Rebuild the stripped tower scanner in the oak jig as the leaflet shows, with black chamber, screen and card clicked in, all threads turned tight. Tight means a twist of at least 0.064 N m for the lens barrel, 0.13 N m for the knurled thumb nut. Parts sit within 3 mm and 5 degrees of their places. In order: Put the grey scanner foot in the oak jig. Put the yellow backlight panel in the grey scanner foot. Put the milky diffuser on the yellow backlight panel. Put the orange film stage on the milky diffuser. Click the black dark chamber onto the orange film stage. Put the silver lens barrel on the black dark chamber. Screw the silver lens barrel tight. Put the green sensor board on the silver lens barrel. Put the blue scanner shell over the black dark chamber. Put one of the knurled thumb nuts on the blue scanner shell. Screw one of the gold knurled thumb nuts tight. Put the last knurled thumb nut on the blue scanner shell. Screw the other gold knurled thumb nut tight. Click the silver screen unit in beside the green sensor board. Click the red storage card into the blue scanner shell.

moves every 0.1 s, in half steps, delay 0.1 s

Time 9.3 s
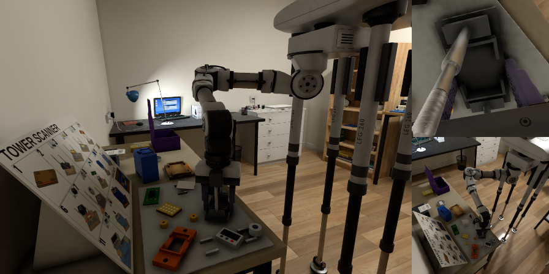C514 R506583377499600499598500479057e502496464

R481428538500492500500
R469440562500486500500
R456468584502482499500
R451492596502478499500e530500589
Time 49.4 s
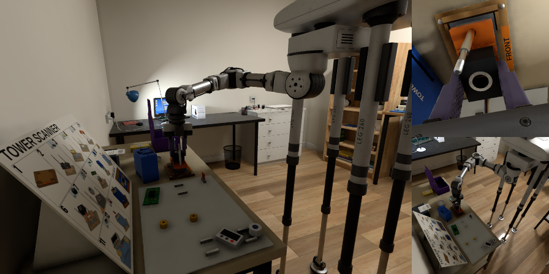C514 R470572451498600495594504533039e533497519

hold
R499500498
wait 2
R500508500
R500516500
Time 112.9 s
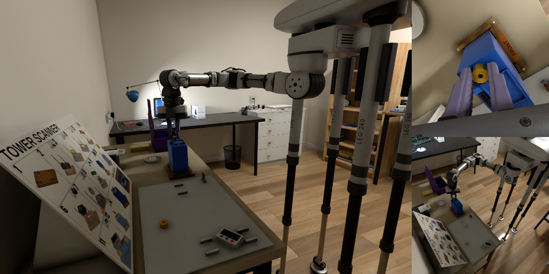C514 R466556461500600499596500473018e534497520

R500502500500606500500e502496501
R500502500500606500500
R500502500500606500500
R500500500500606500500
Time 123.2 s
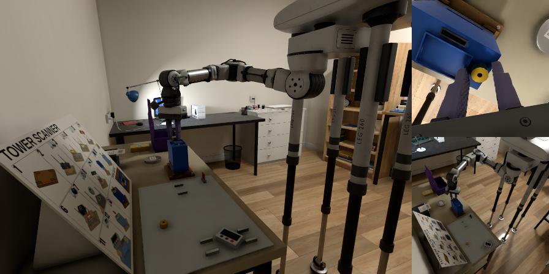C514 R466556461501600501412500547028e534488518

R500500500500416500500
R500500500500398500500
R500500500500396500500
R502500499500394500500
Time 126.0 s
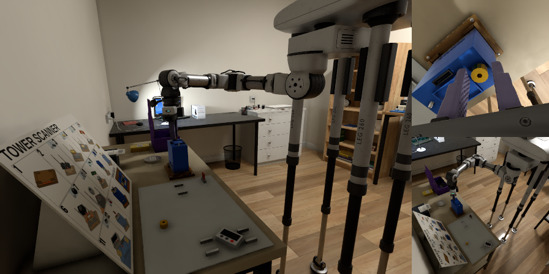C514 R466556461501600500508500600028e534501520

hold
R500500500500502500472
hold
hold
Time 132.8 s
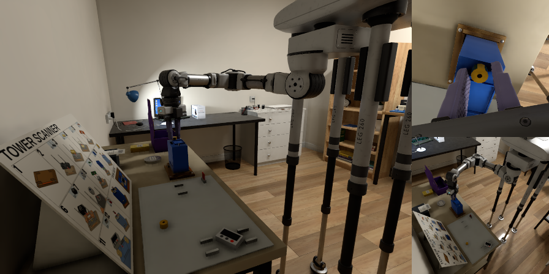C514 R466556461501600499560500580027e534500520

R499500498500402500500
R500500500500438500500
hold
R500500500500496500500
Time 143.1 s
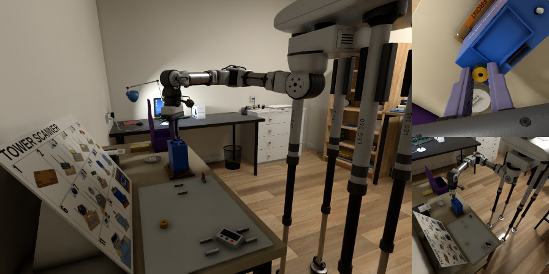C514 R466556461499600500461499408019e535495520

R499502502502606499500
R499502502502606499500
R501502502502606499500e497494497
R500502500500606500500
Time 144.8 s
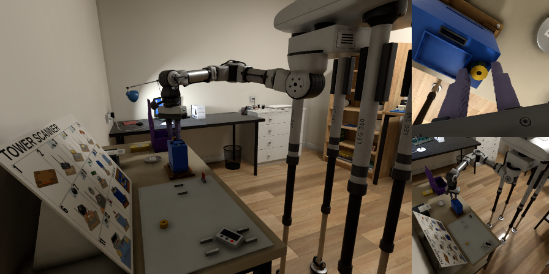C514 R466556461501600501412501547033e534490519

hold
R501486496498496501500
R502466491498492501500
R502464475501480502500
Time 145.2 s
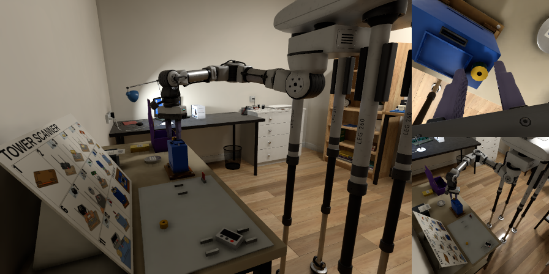C514 R466555461501600501411501546033e534489518

R503482448502462499500
R503500427500444500500
R502512415500434500500
R503516408500430500500
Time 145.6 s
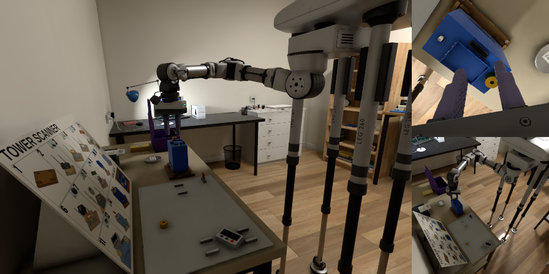C514 R467551451501600501402500521033e530488514

R504516406500428500500
R504516406500428500500e453526448
R505516408500430500500e454526444
R503518408498430501500e457520441
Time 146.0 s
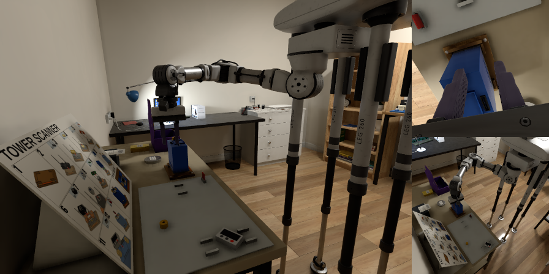C514 R467554431500600501405501468033e519491503

R505518408498428501500
R504516406500428500500
R502516406500430500500
R504516406500430500500
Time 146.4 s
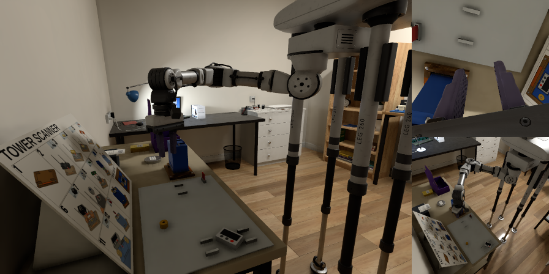C514 R468558410500600501435501424033e510495489

R505516408498428501500
R505516408498428501500
R505516408499428502500
R504516406501428502500
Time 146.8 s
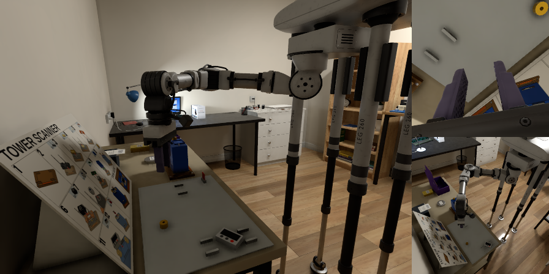C514 R468562390500600501483500401033e503498473

R504516406500430500500
R504520412498434501500
R503526425498442501500
R501534448500460500500
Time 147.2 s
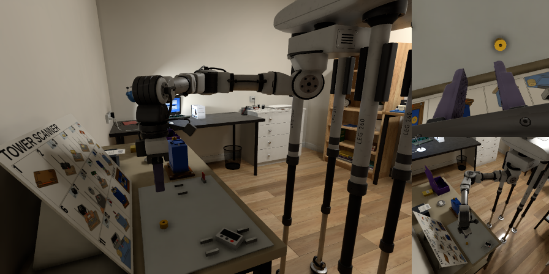C514 R469566370499600500535500406033e500501454

R499540473500480500500
R500534492498492501500
R501518498
hold
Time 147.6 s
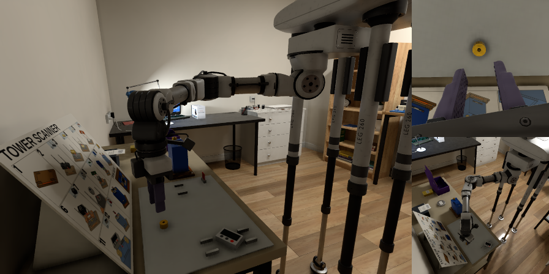C514 R469573363500600500553500415033e500505447

hold
hold
R505514505
R513528509
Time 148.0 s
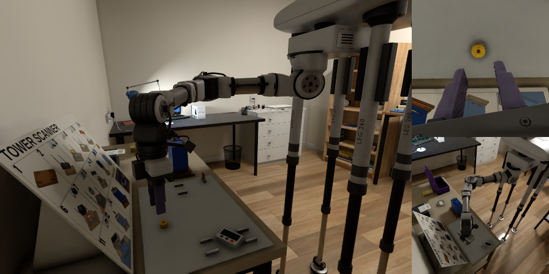C514 R469574363499600500553500415033e500506447

R513540509
R507546504
R503540503
R501530502
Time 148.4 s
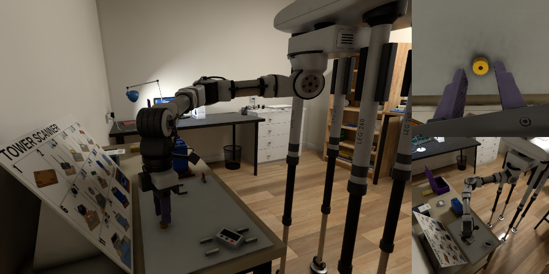C514 R471583364499600500553500415033e500509449

R500516500
hold
R500502500
hold
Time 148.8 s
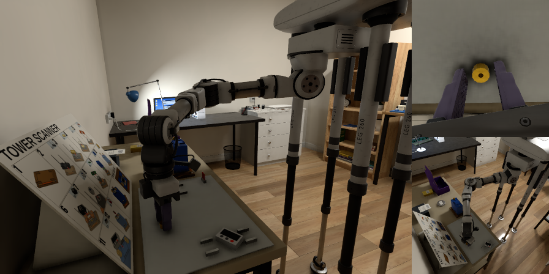C514 R472586364499600500553500415033e500511449

R500500500
hold
hold
hold
R500500500500500500467
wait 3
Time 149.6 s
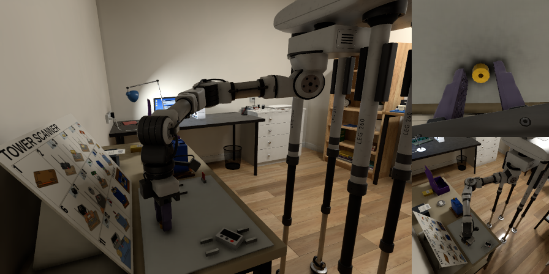C514 R472586364499600500553500415027e500512449

hold
hold
R501488502500498500500
R500466506500494500500
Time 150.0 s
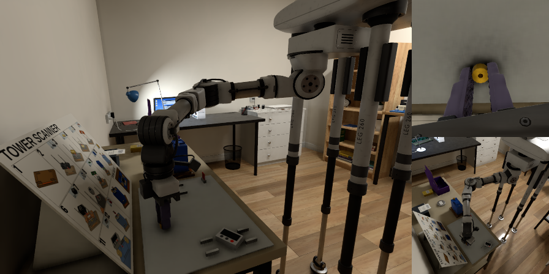C514 R472586364499600500553500415018e500512449

R500456516501480502500
R500460533500460500500
R500468548500444500500
R500472556500436500500
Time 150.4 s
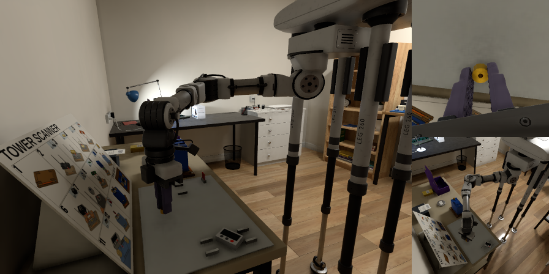C514 R471578369499600499570500428018e500507453

R501476558502432499500
R501476558502430499500e506494554
R501476558500430500500
R501478558500430500500
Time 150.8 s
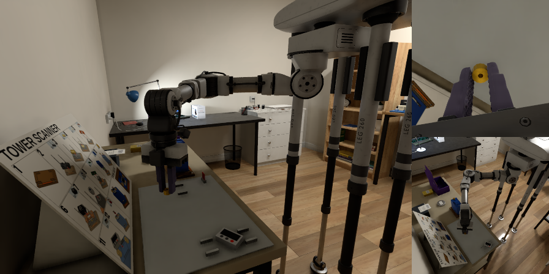C514 R472572382499600499596500472018e501504465

R501478558500430500500
R501476558502430499500
R501476558502430499500
R501476558500430500500
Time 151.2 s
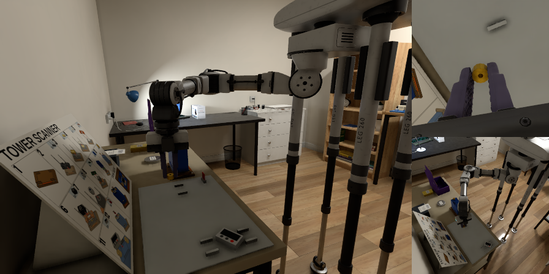C514 R472566396500600499595501530018e505501480

R501476558499430498500
R501476558502430499500
R499478558502430499500
R501478558500428500500
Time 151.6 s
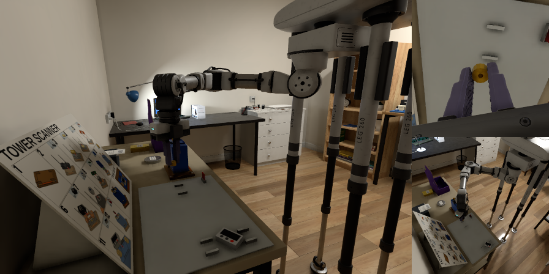C514 R472562407500600499572500569018e509499488

R501476558500428500500
R501476560502430499500
R499476560502430499500
R499476558500430500500e527502538
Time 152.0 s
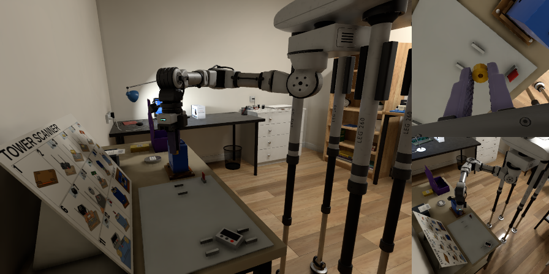C514 R473557420501600500527500596018e514497498

R501476558500430500500
R501476558502430499500
R500476556502432499500
R501480549502438499500
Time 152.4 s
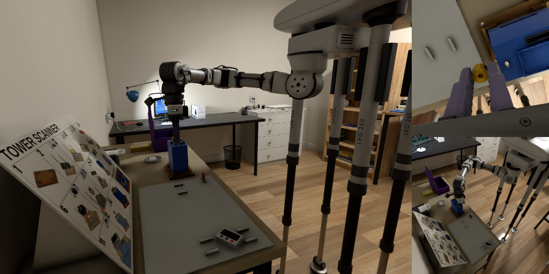C514 R473551432501600500475500597018e521497507

R500492539500452500500
R500510525500470500500
R499518513500486500500
R499512504502494499500
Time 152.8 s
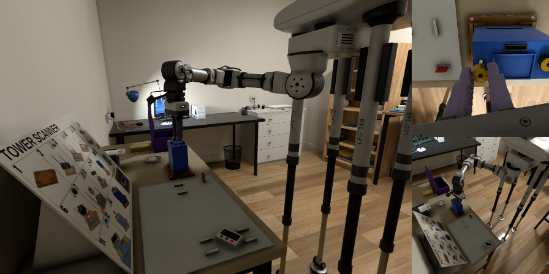C514 R473551440501600500447500585018e526498512

hold
R500500500
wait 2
R499510498
R499520498
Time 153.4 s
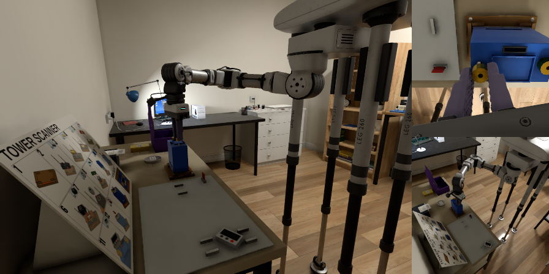C514 R473552440501600501446499584018e526498512

R499520498
R500514500
R500510500
R500504500498500501500
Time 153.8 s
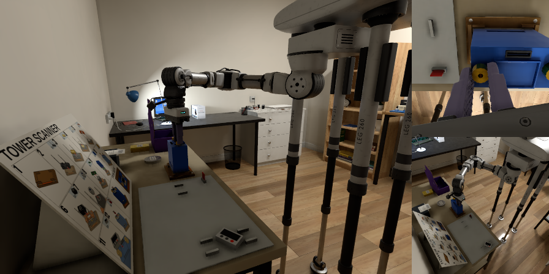C514 R473556440501600501446500584018e525500512

hold
hold
R499502502500544500500
R499502502500588500500
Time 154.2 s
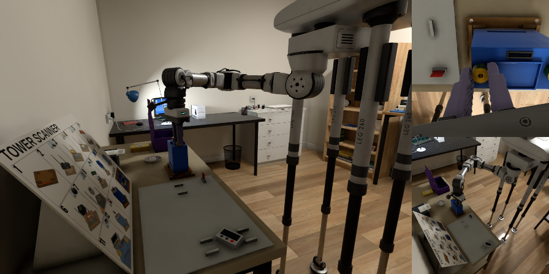C514 R473556440501600501446500584018e525500512

R499502502500604500500
R499502502500606500500
R499502502500606500500
R499502502500608500500
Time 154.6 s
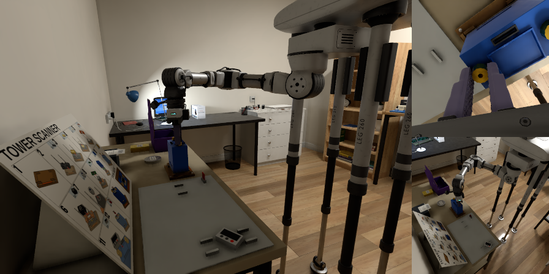C514 R473556440501600500513500599018e526498512

R499502502500608500500e503500503
R499502502500606500500
R501502502500606500500
R501502502500608500500
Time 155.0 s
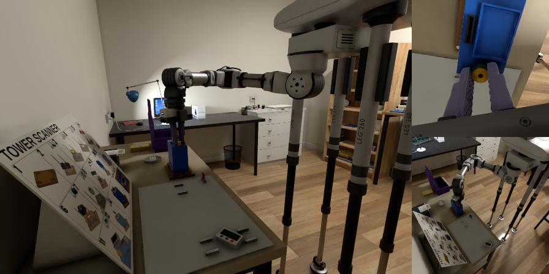C514 R473556440501600500580499560018e526497512

R501502502500608500500
R499502502500606500500
R499502502500606500500
R501502502500606500500
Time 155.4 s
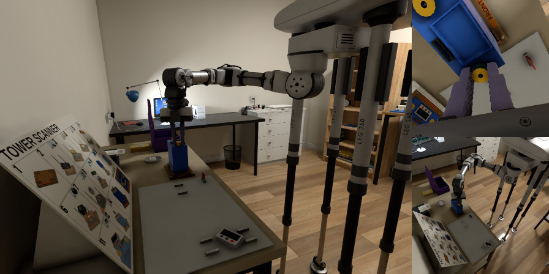C514 R473556440500600499597499476018e527494513

R501502502500606500500
R501502502500606500500e502492499
R501502502500606500500
R498502501500606500500
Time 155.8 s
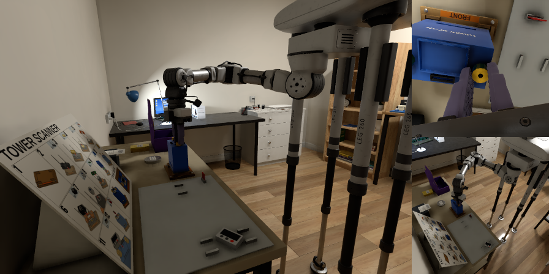C514 R473556440500600499559499419018e527492513

R498502501500606500500
R498502501500606500500
R501502502500606500500
R501502502500606500500e499490496
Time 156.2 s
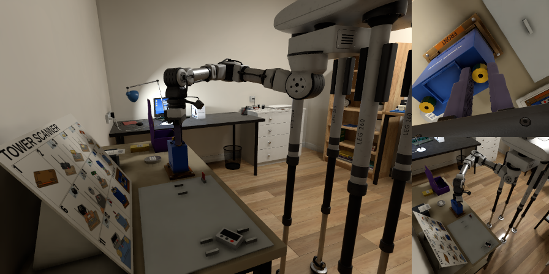C514 R473556440499600499484499401018e527488512

R499502502499606498500
R498502501499606498500
R498502501500606500500
R498500501502604499500
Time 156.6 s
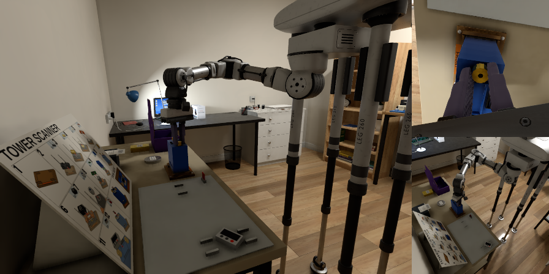C514 R473556440500600500419500442018e527485511

R498500501502604499500
R498502501500596500500
R499502502500562500500
R499500502500524500500
